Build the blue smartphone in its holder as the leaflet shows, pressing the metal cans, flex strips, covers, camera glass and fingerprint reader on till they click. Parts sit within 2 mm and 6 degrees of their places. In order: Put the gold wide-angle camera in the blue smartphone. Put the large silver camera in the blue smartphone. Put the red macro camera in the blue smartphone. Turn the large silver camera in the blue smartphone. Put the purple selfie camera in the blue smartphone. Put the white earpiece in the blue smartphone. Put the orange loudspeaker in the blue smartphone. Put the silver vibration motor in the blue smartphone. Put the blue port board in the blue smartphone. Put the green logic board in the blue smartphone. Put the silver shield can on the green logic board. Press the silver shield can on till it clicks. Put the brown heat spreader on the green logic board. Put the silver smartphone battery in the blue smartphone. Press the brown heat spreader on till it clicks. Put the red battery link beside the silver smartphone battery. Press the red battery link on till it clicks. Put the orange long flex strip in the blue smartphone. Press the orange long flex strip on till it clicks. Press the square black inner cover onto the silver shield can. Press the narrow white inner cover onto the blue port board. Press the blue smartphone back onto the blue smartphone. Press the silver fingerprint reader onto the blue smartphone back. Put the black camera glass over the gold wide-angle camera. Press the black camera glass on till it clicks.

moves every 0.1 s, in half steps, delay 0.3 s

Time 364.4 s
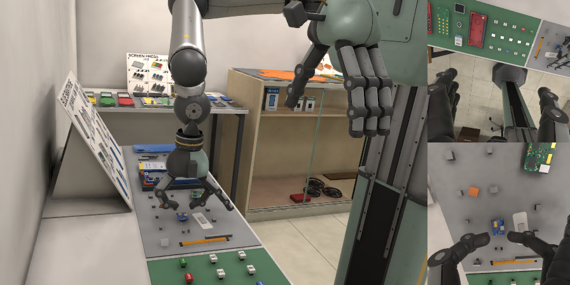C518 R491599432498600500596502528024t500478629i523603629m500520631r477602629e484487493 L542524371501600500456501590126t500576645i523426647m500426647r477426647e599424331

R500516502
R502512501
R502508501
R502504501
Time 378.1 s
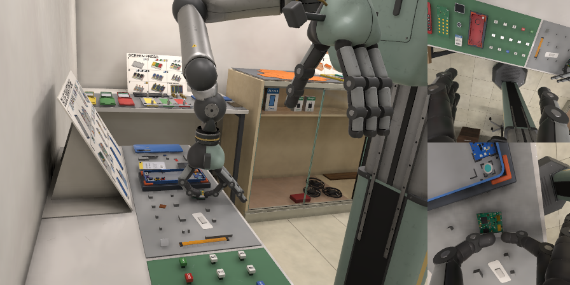C518 R501603458500600500600500507007t500486629i523601631m500511630r477600631e484489516 L542524371501600500456501590126t500576645i523426647m500426647r477426647e599424331

Ri500496503r500493505
Ri500495503
R502498501i500498501r500498501
R502488501r500498501
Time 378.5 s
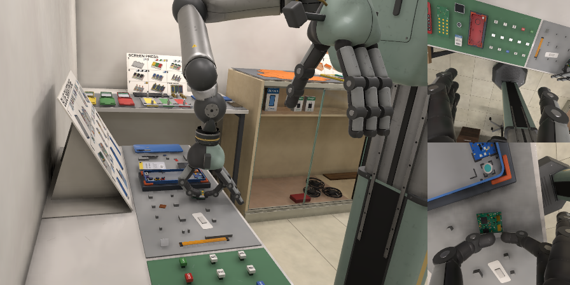C518 R501603458500600500600500507007t500486628i523593637m500511630r477594637e484490516 L542524371501600500456501590126t500576645i523426647m500426647r477426647e599424331

R502476501i500497502r500497502
R502474500
R500480500
R500488500
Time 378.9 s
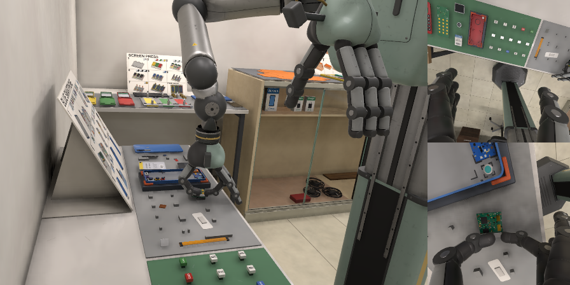C518 R501602458500600500600500507007t500486629i523590639m500510631r477589640e484489516 L542524371501600500456501590126t500576645i523426647m500426647r477426647e599424331

R502496500
hold
hold
R499484502
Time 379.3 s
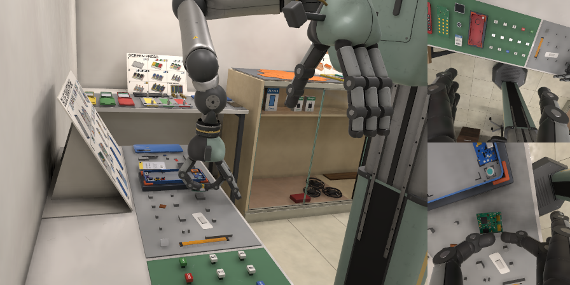C518 R501598458500600500600500507007t500486629i523586641m500510631r477586641e483487517 L542524371501600500456501590126t500576645i523426647m500426647r477426647e599424331

R491472506500498500500
R469476522499492496500
R444486541499488490500
R425494552499484488500
R415498557498482486500
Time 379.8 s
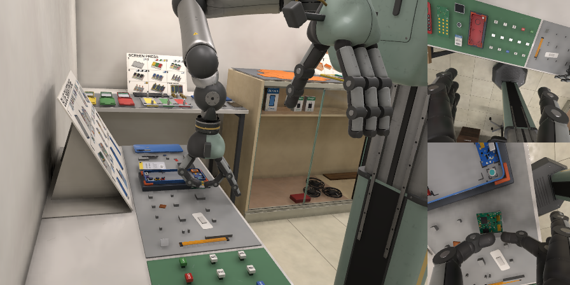C518 R500596458500600500600500508007t500486629i523586642m500510631r477586641e483485518 L542524371501600500456501590126t500576645i523426647m500426647r477426647e599424331

R421500555499484488500e508482531
R431498546499486490500e504486516
R447502536500488492500e500490502
R462508528500492494500
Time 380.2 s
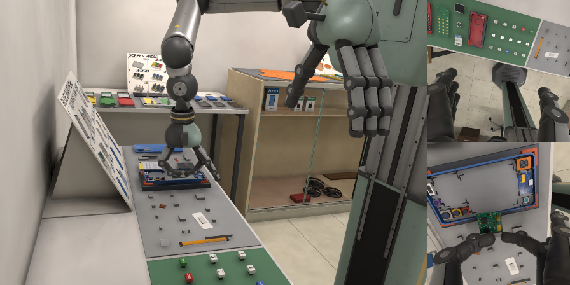C518 R486594468509600500598491519007t500486629i523586642m500510631r477586641e485481529 L542524371501600500456501590126t500576645i523426647m500426647r477426647e599424331

R477510514500496498500
R493514506500498500500
R500508502
hold
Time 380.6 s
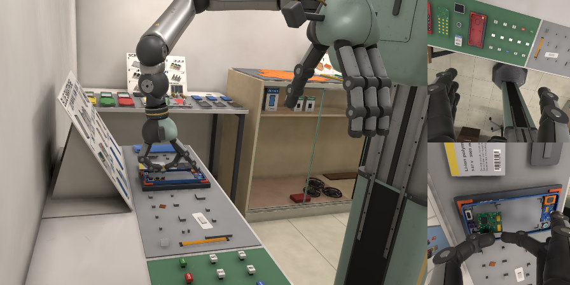C518 R473595477516599500595485528007t500486629i523586642m500510631r477586641e486479531 L542524371501600500456501590126t500576645i523426647m500426647r477426647e599424331

hold
hold
hold
R504498499
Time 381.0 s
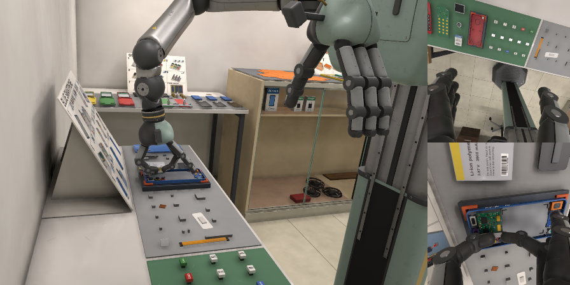C518 R472597478516599500595484529007t500486629i523586642m500510631r477586641e486480530 L542524371501600500456501590126t500576645i523426647m500426647r477426647e599424331

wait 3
R502504500502498500500
R502508500
R502508500502500500500
R502504500
hold
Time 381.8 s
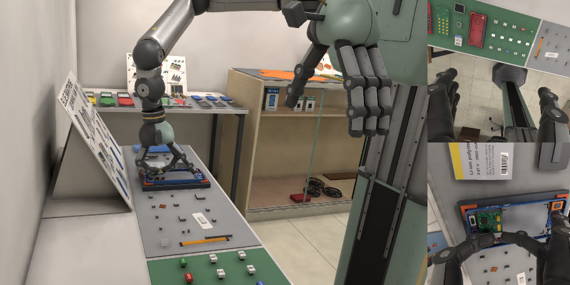C518 R472598478516599501594484529007t500486629i523586642m500510631r477586641e485480530 L542524371501600500456501590126t500576645i523426647m500426647r477426647e599424331

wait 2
R500500502
hold
R502500500m500496499
R502500500t500501500m500499500
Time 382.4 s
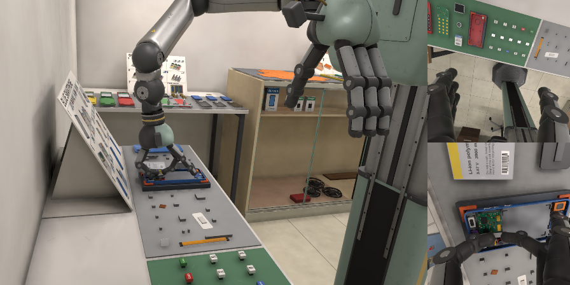C518 R472599478517599502594484529007t500486629i523586642m500510631r477586641e485481528 L542524371501600500456501590126t500576645i523426647m500426647r477426647e599424331

Rt500499500m500501500
hold
Rt500498500m500501499
Rt500498500i500505496m500503500r500505497
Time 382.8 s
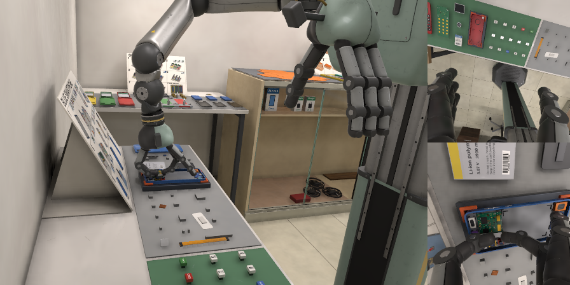C518 R472599478517599502594484529007t500486629i523586642m500510631r477586641e485481528 L542524371501600500456501590126t500576645i523426647m500426647r477426647e599424331

Rt500499500i500510493m500503500r500510493
Ri500511493
Ri500508494r500507495
Rr500504497
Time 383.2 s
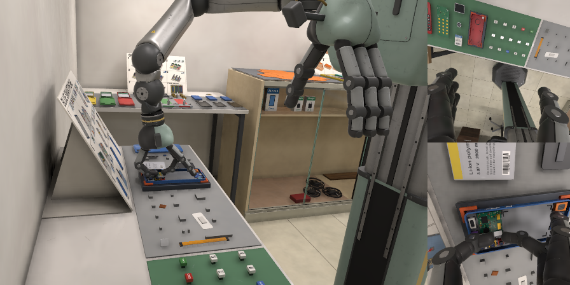C518 R472599478517599502594484529009t500484629i523587641m500512630r477587641e485481528 L542524371501600500456501590126t500576645i523426647m500426647r477426647e599424331

Ri500502499
Ri500504497
hold
R502498500i500501499
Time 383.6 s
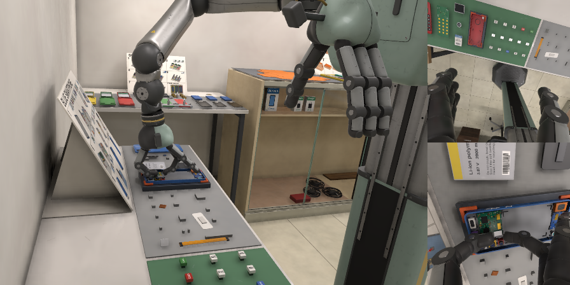C518 R472599478517599502594484529012t500484628i523595635m500514631r477597634e485481528 L542524371501600500456501590126t500576645i523426647m500426647r477426647e599424331

R502492500t500499501
R502488500r500500499
R502488501t500500501i500502498r500502498
R504490501i500504497r500504496
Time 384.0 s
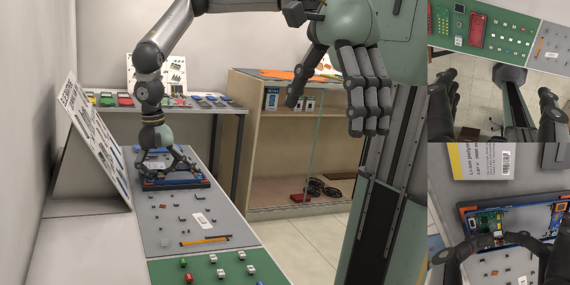C518 R472599478516599502594484529012t500484628i523599633m500514631r477598634e485481528 L542524371501600500456501590126t500576645i523426647m500426647r477426647e599424331

hold
Ri500503497r500506495
Rr500506495
Ri500501499
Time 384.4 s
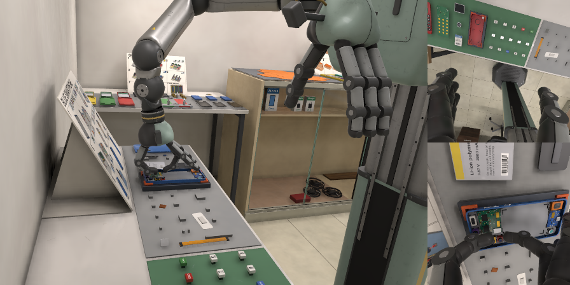C518 R472597478516599502594484529012t500484629i523599632m500514631r477596635e485480529 L542524371501600500456501590126t500576645i523426647m500426647r477426647e599424331

R502496500t500499500m500502500
R504488491502500501500t500497500m500503500
R507482478
R512484450505500505500
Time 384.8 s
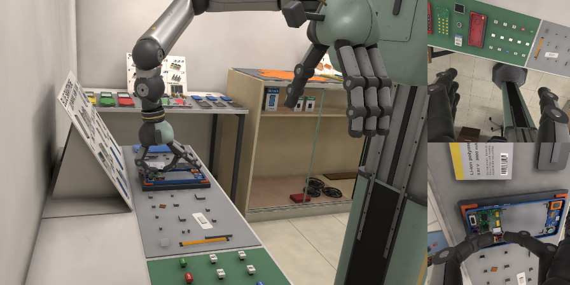C518 R472597478517599502594484529012t500484629i523602630m500514631r477601631e485480529 L542524371501600500456501590126t500576645i523426647m500426647r477426647e599424331

R515490422506502507500
R519496402508502508500
R520498394510502508500
R522498391510502508500
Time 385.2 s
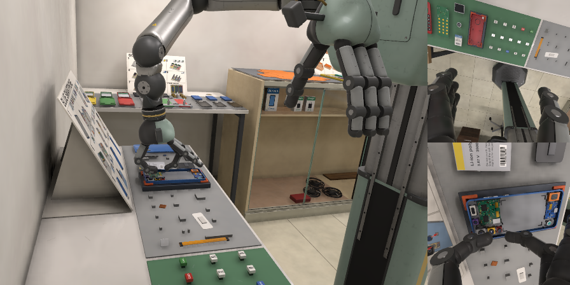C518 R473594472515599504595485528017t500482630i523602629m500517631r477602630e484480525 L542524371501600500456501590126t500576645i523426647m500426647r477426647e599424331

R522496391510502508500e509504372
R522496393509502510500
R522496393509502510500
R523498395510502508500
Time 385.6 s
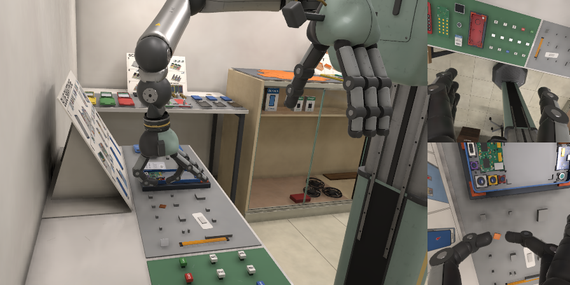C518 R476594450510599510596488526018t500481630i523602629m500517631r477602630e482482502 L542524370501600500456501590126t500576645i523426647m500426647r477426647e599424331

R521498398510502508500
R520498402508502508500e565504368
R518502415508502508500e575506380
R512512435506502507500
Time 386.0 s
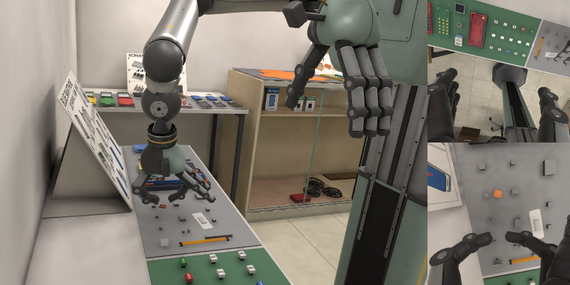C518 R480594429504599517597492524018t500481630i523602629m500517631r477602630e488484475 L542524370501600500456501590126t500576645i523426647m500426647r477426647e599423331

R509526461503500503500
R502524483
R502520500
R501512506
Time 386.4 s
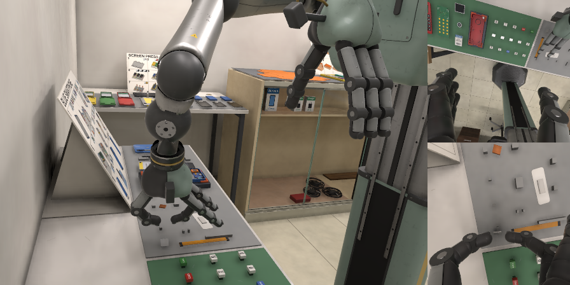C518 R484595407500597524598495521018t500481630i523602629m500517631r477602630e503487450 L542524370501600500456501590126t500576645i523426647m500426647r477426647e599424331

hold
hold
hold
hold
